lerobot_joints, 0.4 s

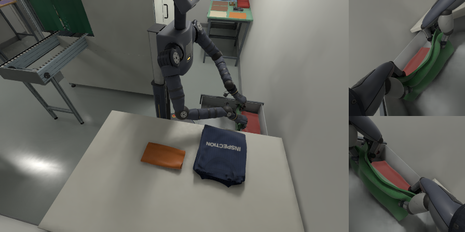R joints 23 23 -43 81 19 -36 18, 595 -109 773, 20 9 -97, 90 38 22, 4, tips 23 32 126, 22 54 127, 4 48 125, -12 43 120, -28 49 109. L joints 37 27 -74 86 -2 -46 66, 565 61 773, 22 -6 -97, -94 26 -23, 4, tips 13 -33 125, 22 -52 126, 1 -52 126, -12 -47 121, -28 -49 109. Torso joints 761. Base. Camera 443 -1017 1767, -26 61 -75, 92 39 -1
{"right_j1.pos": 23.4, "right_j2.pos": 23.2, "right_j3.pos": -42.7, "right_j4.pos": 80.9, "right_j5.pos": 18.9, "right_j6.pos": -36.3, "right_j7.pos": 18.3, "right_grip.pos": 4, "right_thumb_x.pos": 23.2, "right_thumb_y.pos": 32.4, "right_thumb_z.pos": 125.6, "right_index_x.pos": 22.1, "right_index_y.pos": 53.7, "right_index_z.pos": 126.6, "right_middle_x.pos": 4.0, "right_middle_y.pos": 48.3, "right_middle_z.pos": 125.2, "right_ring_x.pos": -11.7, "right_ring_y.pos": 43.3, "right_ring_z.pos": 119.8, "right_little_x.pos": -28.0, "right_little_y.pos": 48.6, "right_little_z.pos": 108.7, "left_j1.pos": 36.9, "left_j2.pos": 27.1, "left_j3.pos": -73.6, "left_j4.pos": 86.3, "left_j5.pos": -2.0, "left_j6.pos": -46.0, "left_j7.pos": 66.2, "left_grip.pos": 4, "left_thumb_x.pos": 12.5, "left_thumb_y.pos": -32.9, "left_thumb_z.pos": 125.2, "left_index_x.pos": 22.0, "left_index_y.pos": -51.9, "left_index_z.pos": 126.2, "left_middle_x.pos": 1.2, "left_middle_y.pos": -51.9, "left_middle_z.pos": 126.2, "left_ring_x.pos": -12.2, "left_ring_y.pos": -47.1, "left_ring_z.pos": 121.4, "left_little_x.pos": -28.1, "left_little_y.pos": -48.7, "left_little_z.pos": 108.8, "t1.pos": 761.0, "forward.pos": 0.0, "left.pos": 0.0, "turn_left.pos": 0.0}

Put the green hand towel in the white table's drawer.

{"right_j1.pos": 20.6, "right_j2.pos": 23.1, "right_j3.pos": -42.4, "right_j4.pos": 80.3, "right_j5.pos": 16.8, "right_j6.pos": -33.7, "right_j7.pos": 18.7, "right_grip.pos": 0, "right_thumb_x.pos": 20.1, "right_thumb_y.pos": 72.3, "right_thumb_z.pos": 106.6, "right_index_x.pos": 18.4, "right_index_y.pos": 29.3, "right_index_z.pos": 114.9, "right_middle_x.pos": 4.6, "right_middle_y.pos": 39.0, "right_middle_z.pos": 119.7, "right_ring_x.pos": -11.7, "right_ring_y.pos": 43.4, "right_ring_z.pos": 120.0, "right_little_x.pos": -27.9, "right_little_y.pos": 48.5, "right_little_z.pos": 108.7, "left_j1.pos": 34.8, "left_j2.pos": 26.6, "left_j3.pos": -74.5, "left_j4.pos": 85.1, "left_j5.pos": -5.8, "left_j6.pos": -45.1, "left_j7.pos": 69.1, "left_grip.pos": 0, "left_thumb_x.pos": 19.6, "left_thumb_y.pos": -72.5, "left_thumb_z.pos": 106.5, "left_index_x.pos": 18.8, "left_index_y.pos": -30.5, "left_index_z.pos": 115.6, "left_middle_x.pos": 4.6, "left_middle_y.pos": -39.8, "left_middle_z.pos": 119.9, "left_ring_x.pos": -11.7, "left_ring_y.pos": -43.7, "left_ring_z.pos": 119.2, "left_little_x.pos": -28.0, "left_little_y.pos": -48.6, "left_little_z.pos": 108.7, "t1.pos": 761.2, "forward.pos": 0.0, "left.pos": 0.0, "turn_left.pos": 0.0}
